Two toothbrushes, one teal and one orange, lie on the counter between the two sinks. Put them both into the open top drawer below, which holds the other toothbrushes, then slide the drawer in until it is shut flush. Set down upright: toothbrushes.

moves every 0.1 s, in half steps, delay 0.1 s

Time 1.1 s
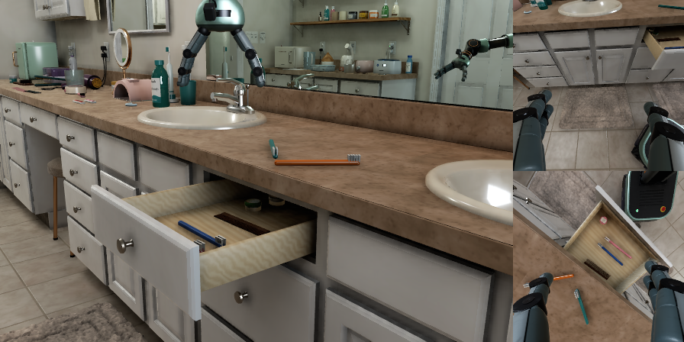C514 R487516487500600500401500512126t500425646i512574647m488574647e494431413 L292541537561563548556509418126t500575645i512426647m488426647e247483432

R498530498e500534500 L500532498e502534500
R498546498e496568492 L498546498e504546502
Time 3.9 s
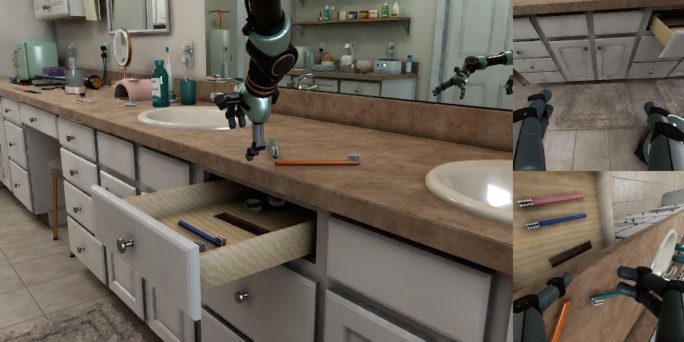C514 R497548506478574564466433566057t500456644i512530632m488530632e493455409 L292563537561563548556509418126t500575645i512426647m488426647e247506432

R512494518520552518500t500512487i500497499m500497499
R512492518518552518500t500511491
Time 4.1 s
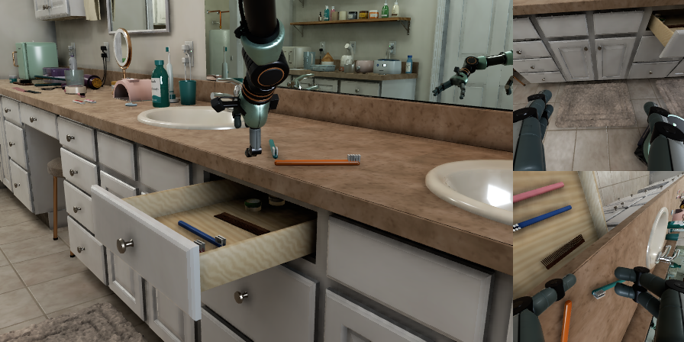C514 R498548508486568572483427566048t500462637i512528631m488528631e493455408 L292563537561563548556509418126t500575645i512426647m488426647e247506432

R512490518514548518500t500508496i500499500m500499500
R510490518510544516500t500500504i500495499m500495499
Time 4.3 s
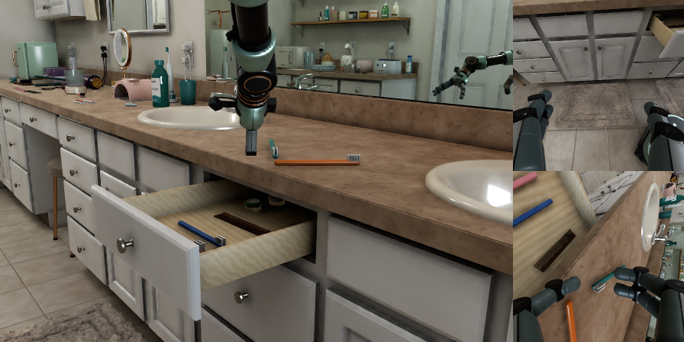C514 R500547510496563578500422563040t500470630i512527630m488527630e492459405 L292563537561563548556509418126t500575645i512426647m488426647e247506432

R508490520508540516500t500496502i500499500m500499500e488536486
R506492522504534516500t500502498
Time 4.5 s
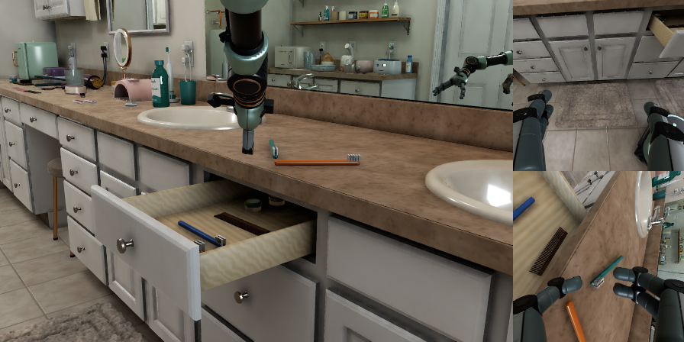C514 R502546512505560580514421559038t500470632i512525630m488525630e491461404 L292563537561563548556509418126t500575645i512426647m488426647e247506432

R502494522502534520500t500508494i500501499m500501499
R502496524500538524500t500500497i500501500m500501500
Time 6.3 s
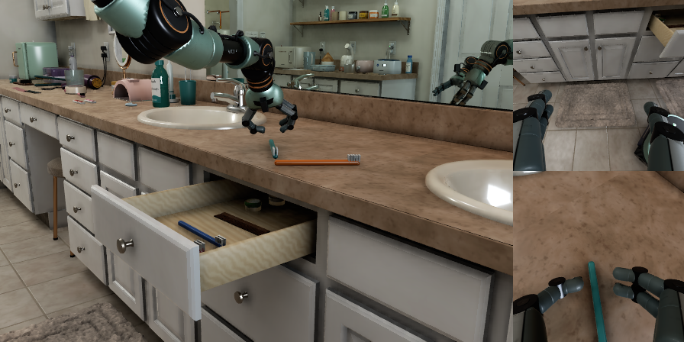C514 R515553559522582553598481490036t500473629i512526630m488526631e462494460 L292563537561563548556509418126t500575645i512426647m488426647e247506432

hold
hold
R500502498
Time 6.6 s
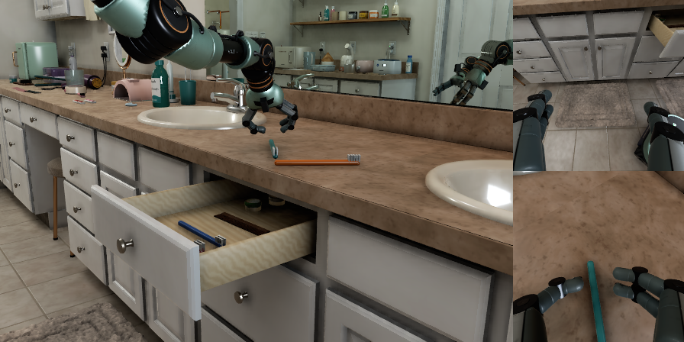C514 R515553558522582553597480490036t500473629i512526630m488526631e462494460 L292563537561563548556509418126t500575645i512426647m488426647e247506432

R500506496
R500508496500502500500
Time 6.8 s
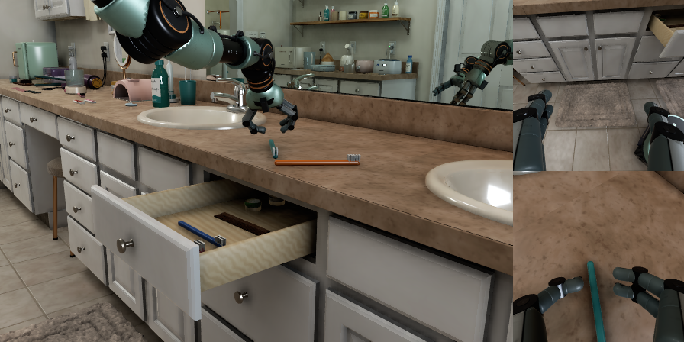C514 R515554559522582553597480490036t500473629i512526630m488526631e462494460 L292563537561563548556509418126t500575645i512426647m488426647e247506432

R498510496
R498510498
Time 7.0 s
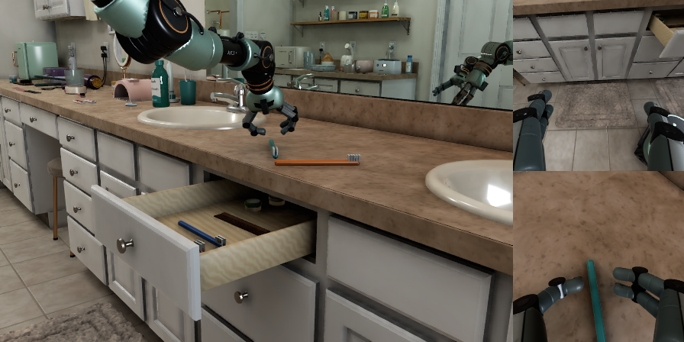C514 R515555558522582553597480489036t500473629i512526630m488526631e461494460 L292563537561563548556509418126t500575645i512426647m488426647e247506432

R498510496
R500508498
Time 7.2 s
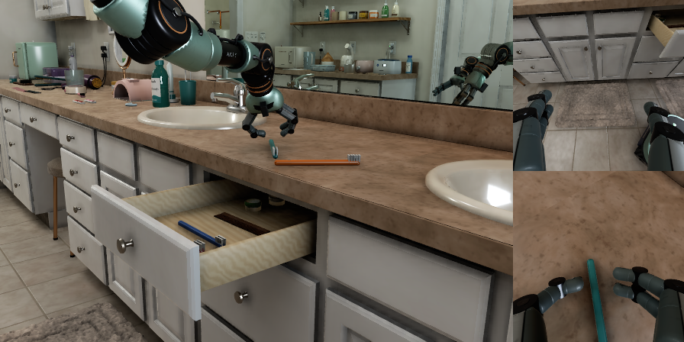C514 R515556558523582553597480489036t500473629i512526630m488526631e461494460 L292563537561563548556509418126t500575645i512426647m488426647e247506432

R500510496
R498510498
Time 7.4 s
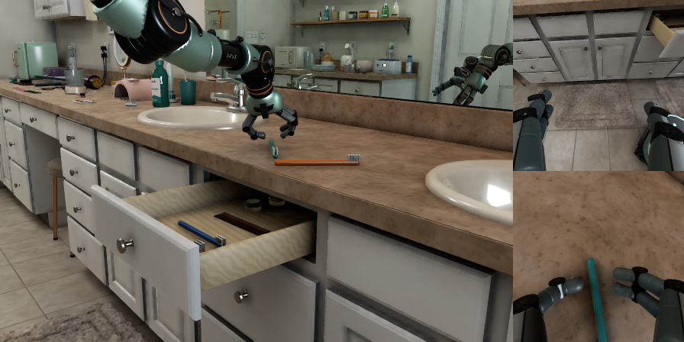C514 R515557558523582553597480489036t500473629i512526630m488526631e461494461 L292563537561563548556509418126t500575645i512426647m488426647e247506432

R498510498
R498508498
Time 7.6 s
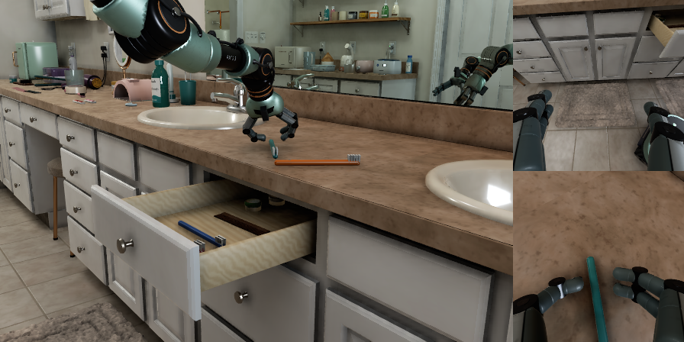C514 R515559558523582553597480489036t500473629i512526630m488526631e461494461 L292563537561563548556509418126t500575645i512426647m488426647e247506432

R500508498
R500508498
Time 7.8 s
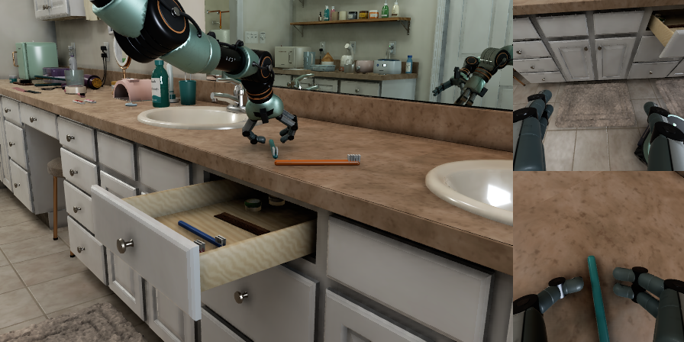C514 R515560558523582553597480489036t500473629i512526630m488526631e460493462 L292563537561563548556509418126t500575645i512426647m488426647e247506432

R500510498
R500510496
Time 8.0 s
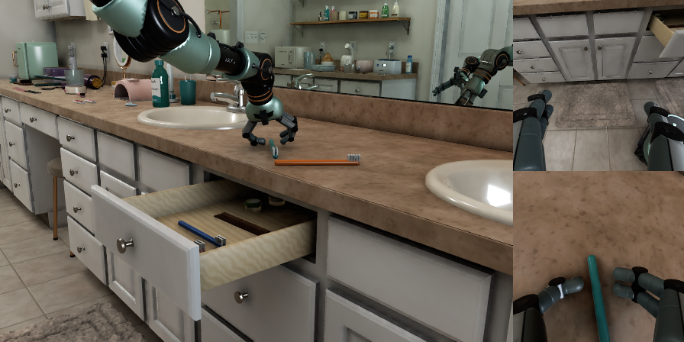C514 R515561558523582553597480489036t500473629i512526630m488526631e460493462 L292563537561563548556509418126t500575645i512426647m488426647e247506432

R500510496
R500496496
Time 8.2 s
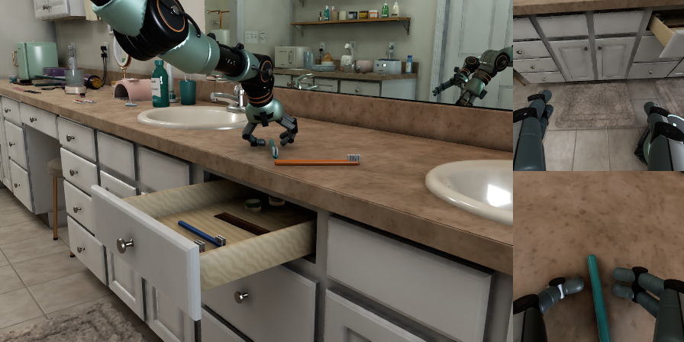C514 R515562558523582553597480489036t500473629i512526630m488526631e460493463 L292563537561563548556509418126t500575645i512426647m488426647e247506432

R500496496
Rt500499501
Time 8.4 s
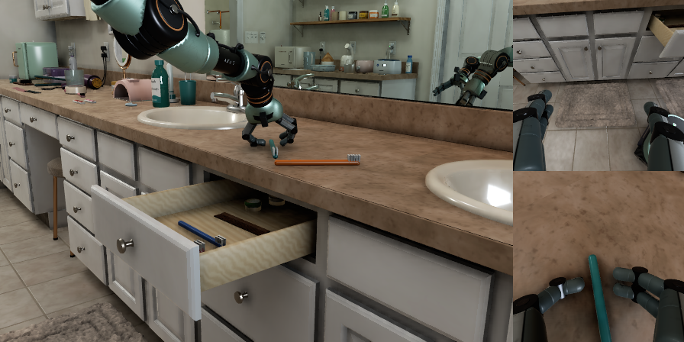C514 R515562558522582553597481489035t500474629i512526630m488526631e460493463 L292563537561563548556508418126t500575645i512426647m488426647e247506432

hold
hold
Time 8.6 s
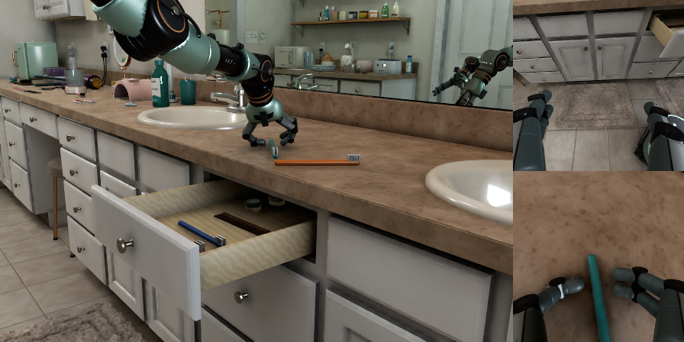C514 R515562558523582553597480489036t500473629i512526630m488526631e460493463 L292563537561563548556509418126t500575645i512426647m488426647e247506432

hold
Rt500505500i500496500m500495500
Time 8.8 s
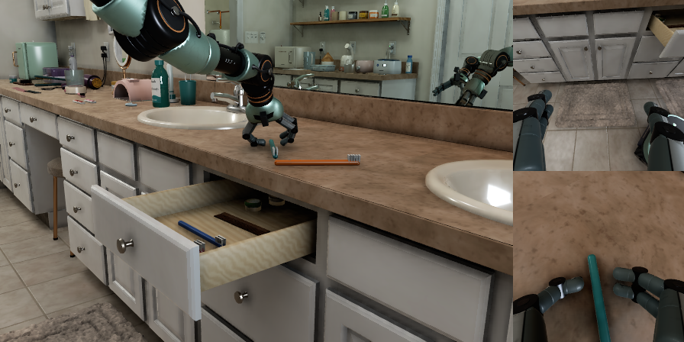C514 R515561558523582553597480489036t500473629i512526630m488526631e460493462 L292563537561563548556509418126t500575645i512426647m488426647e247506432

hold
Ri500496501m500495500
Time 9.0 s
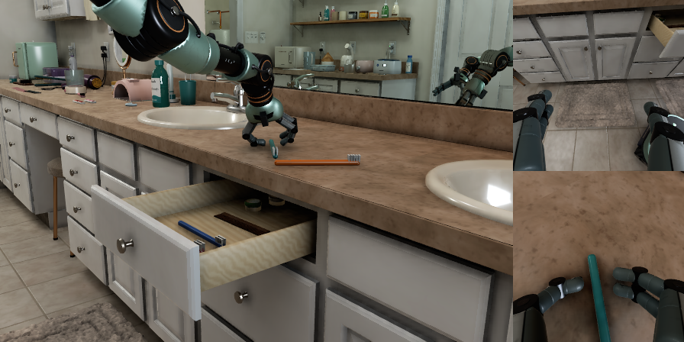C514 R515561558523582553597480489035t500473629i512525630m488526631e460493462 L292563537561563548556509418126t500575645i512426647m488426647e247506432

Rt500503500i500496501m500495500
Ri500495500m500495500
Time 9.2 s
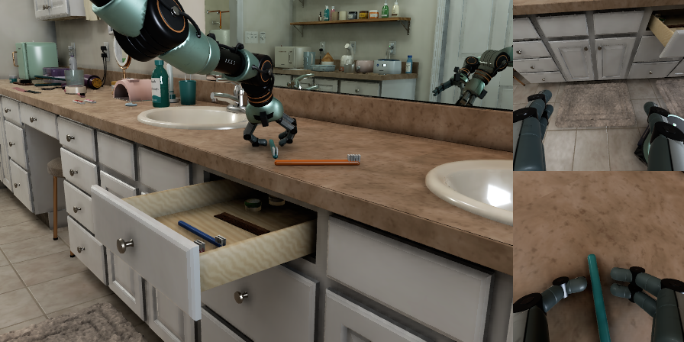C514 R515562558523582553597480489028t500477629i512522630m488522631e460493462 L292563537561563548556509418126t500575645i512426647m488426647e247506432

Rt500502500i500495500m500495500
Rt500503500i500495500m500495500
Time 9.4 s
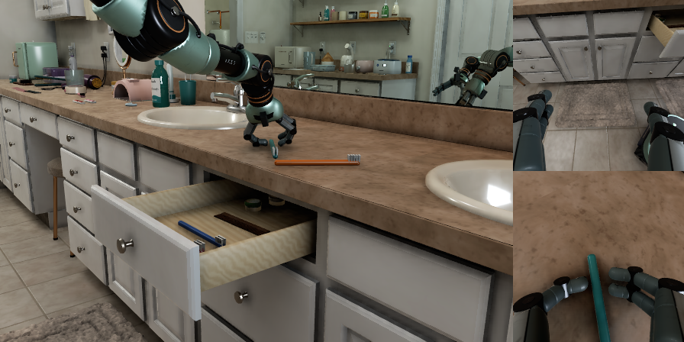C514 R515562558523582553597480489024t500478630i512520631m488519631e460493462 L292563537561563548556509418126t500575645i512426647m488426647e247506432

Rt500503500i500495500m500495500
Rt500504500i500495500m500495500
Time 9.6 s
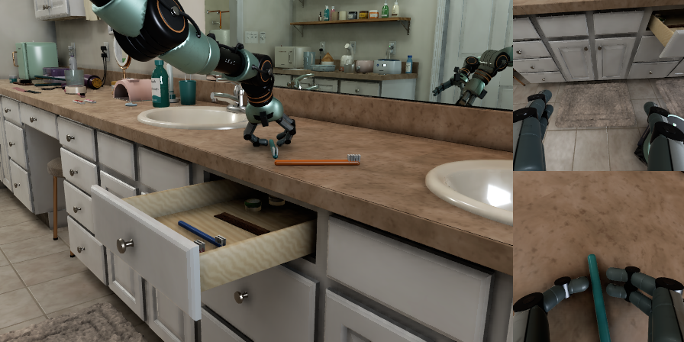C514 R515562558523582553597480489020t500479630i512517631m488517631e460493462 L292563537561563548556509418126t500575645i512426647m488426647e247506432

Rt500504500i500495500m500495500
Rt500504500i500495500m500495500
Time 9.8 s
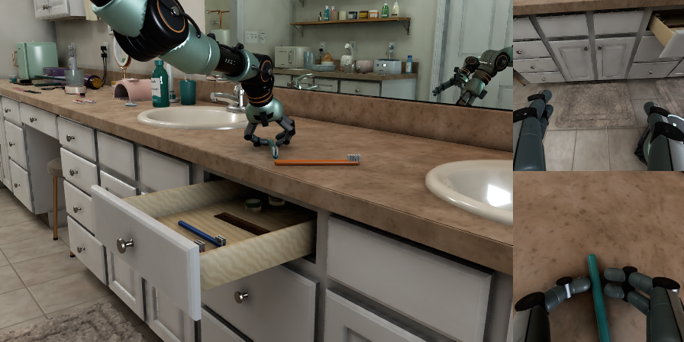C514 R515562558523582553597480489016t500481630i512514631m488514631e460493462 L292563537561563548556509418126t500575645i512426647m488426647e247506432

Rt500504500i500495500m500495500
Rt500499500i500495500m500500499
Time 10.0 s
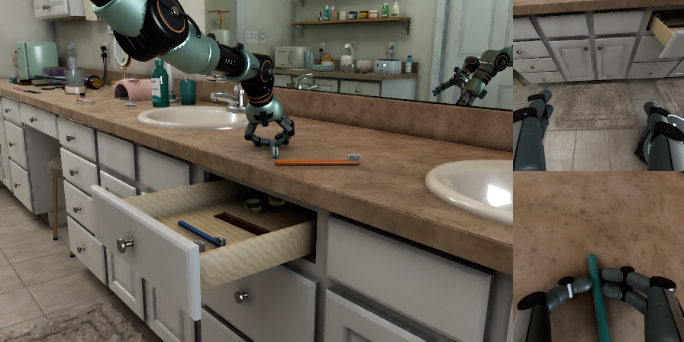C514 R515562558523582553597480489011t500484630i512512631m488511631e460493462 L292563537561563548556509418126t500575645i512426647m488426647e247506432

Ri500495500m500501500
Rt500501499i500500499m500499500
